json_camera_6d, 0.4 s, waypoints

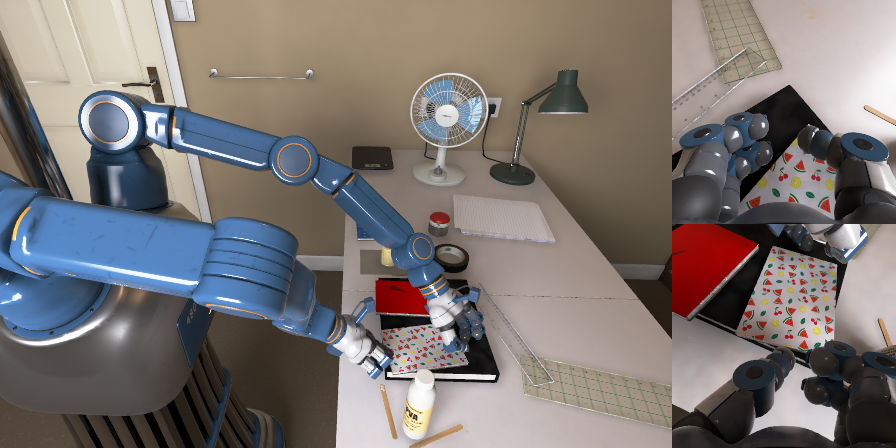R 85 258 834, 72 46 52, 32 45 -83, 7, tips 0 -1 115, 15 28 95, -15 28 95. L 275 244 839, 52 85 -2, -59 35 -73, 23, tips 0 24 108, 15 -22 109, -15 -22 109. Camera 1477, 0 -83 -56
{"right": {"position": [0.085, 0.258, 0.834], "rotation": [0.614, -0.768, -0.180, 0.319, 0.450, -0.834], "gripper": 0.007, "thumb": [0.000, -0.001, 0.115], "index": [0.015, 0.028, 0.095], "middle": [-0.015, 0.028, 0.095]}, "left": {"position": [0.275, 0.244, 0.839], "rotation": [0.615, -0.393, -0.683, -0.590, 0.345, -0.730], "gripper": 0.023, "thumb": [0.000, 0.024, 0.108], "index": [0.015, -0.022, 0.109], "middle": [-0.015, -0.022, 0.109]}}

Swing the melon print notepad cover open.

{"right": {"position": [0.092, 0.260, 0.836], "rotation": [0.614, -0.769, -0.179, 0.320, 0.450, -0.834], "gripper": 0.006, "thumb": [0.000, -0.001, 0.114], "index": [0.015, 0.028, 0.096], "middle": [-0.015, 0.028, 0.096]}, "left": {"position": [0.267, 0.248, 0.841], "rotation": [0.615, -0.393, -0.683, -0.589, 0.346, -0.730], "gripper": 0.023, "thumb": [0.000, 0.024, 0.108], "index": [0.015, -0.022, 0.110], "middle": [-0.015, -0.022, 0.109]}}
